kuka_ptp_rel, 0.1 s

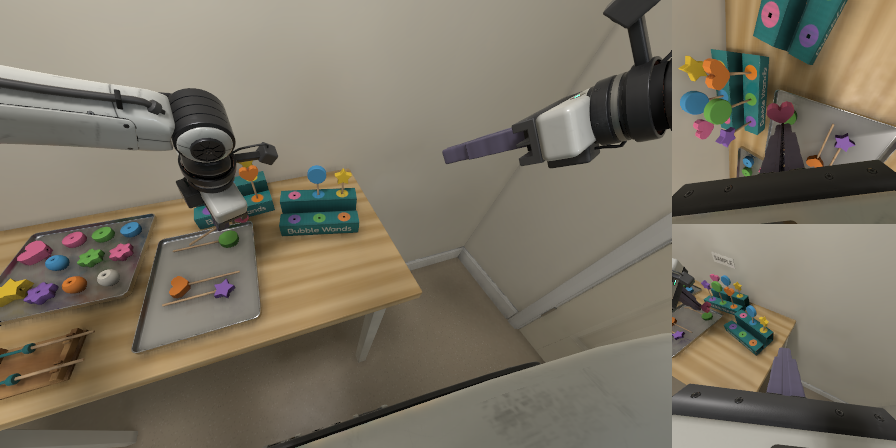R joints 121 96 -93 138 89 -65 25, 428 -293 238, 71 28 -65, 37 -93 0, 0. L joints 117 18 -119 100 89 -77 13, 522 131 89, 34 26 -91, -83 -37 -41, 3. Torso joints 337. Base. Camera 146 -20 445, 65 -17 -74, -25 -97 0

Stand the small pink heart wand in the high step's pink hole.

R: GRIP(0.4)
L: PTP_REL {A1 0.22, A2 -0.15, A3 0.33, A4 1.68, A5 -4.49, A6 1.72, A7 9.30}
L: GRIP(0.1)
